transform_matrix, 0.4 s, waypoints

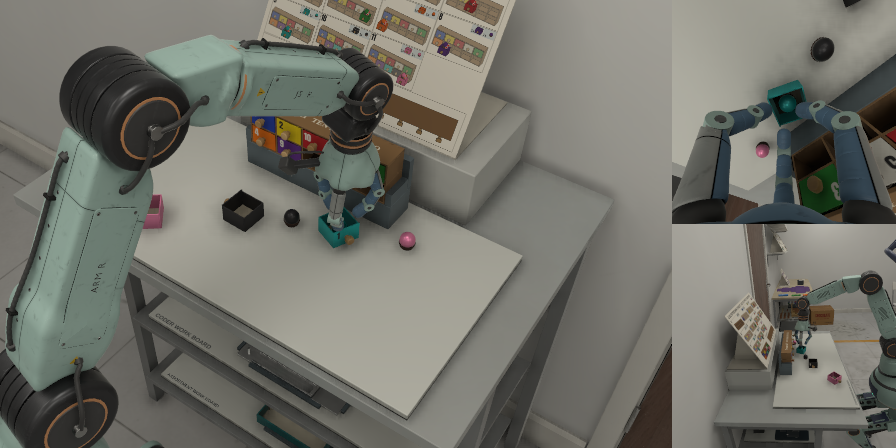R 480 -47 872, 4 8 -100, 92 38 7, 32, tips 0 -24 147, 21 12 147, -20 12 147. Base. Camera -250 -589 1732, 57 43 -70, 63 -78 3
matrix: -0.382 0.923 0.040 0.480 0.923 0.378 0.077 -0.047 0.056 0.067 -0.996 0.872; gripper: 0.032; thumb: 0.000 -0.024 0.147; index: 0.021 0.012 0.147; middle: -0.020 0.012 0.147
base: 0.000 0.000 0.000

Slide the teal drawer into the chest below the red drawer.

matrix: -0.860 0.495 0.123 0.471 0.507 0.804 0.309 -0.075 0.054 0.328 -0.943 0.872; gripper: 0.033; thumb: 0.000 -0.025 0.147; index: 0.022 0.012 0.147; middle: -0.021 0.012 0.147
